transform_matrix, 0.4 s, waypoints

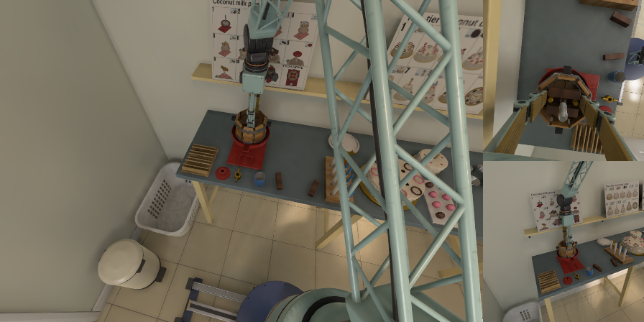R 776 338 201, 0 0 -100, -100 0 0, 89. Base. Camera 52 227 844, 58 13 -81, 22 -97 0
matrix: -0.005 -1.000 0.001 0.776 -1.000 0.005 -0.001 0.338 0.001 -0.001 -1.000 0.201; gripper: 0.089
base: 0.000 0.000 0.000

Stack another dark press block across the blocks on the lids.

matrix: -0.022 -1.000 0.004 0.764 -1.000 0.022 0.000 0.316 0.000 -0.004 -1.000 0.230
